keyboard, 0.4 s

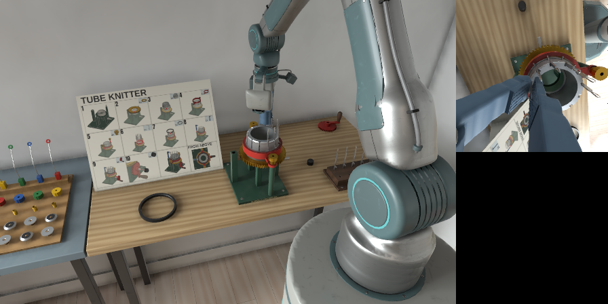R 101 530 871, 3 100 -2, -27 -1 -96, 4. Base. Camera 727, -2 60 80, 100 3 0

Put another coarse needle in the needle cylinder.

> f7 x4
